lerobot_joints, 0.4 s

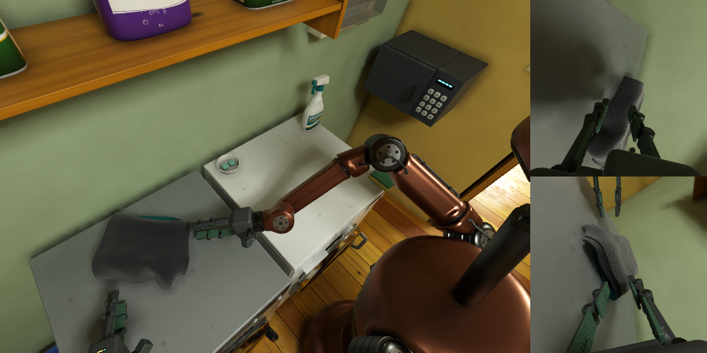R joints 136 18 -118 87 -1 -26 59, 700 365 73, 58 75 -31, 29 17 94, 43. L joints 124 124 -129 88 -9 33 -172, 659 648 60, 86 -27 -43, 41 -13 90, 44. Torso joints 155. Camera 330 475 842, 42 -43 -80, -65 -76 7
{"right_j1.pos": 135.9, "right_j2.pos": 18.3, "right_j3.pos": -118.3, "right_j4.pos": 86.5, "right_j5.pos": -1.4, "right_j6.pos": -26.3, "right_j7.pos": 58.6, "right_grip.pos": 31, "left_j1.pos": 124.5, "left_j2.pos": 124.3, "left_j3.pos": -129.5, "left_j4.pos": 87.7, "left_j5.pos": -9.1, "left_j6.pos": 33.4, "left_j7.pos": -171.9, "left_grip.pos": 32, "t1.pos": 155.2}

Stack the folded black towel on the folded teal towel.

{"right_j1.pos": 140.5, "right_j2.pos": 13.8, "right_j3.pos": -119.6, "right_j4.pos": 90.8, "right_j5.pos": 3.0, "right_j6.pos": -32.2, "right_j7.pos": 60.6, "right_grip.pos": 36, "left_j1.pos": 124.4, "left_j2.pos": 124.2, "left_j3.pos": -129.4, "left_j4.pos": 87.8, "left_j5.pos": -9.2, "left_j6.pos": 33.3, "left_j7.pos": -171.8, "left_grip.pos": 32, "t1.pos": 155.1}
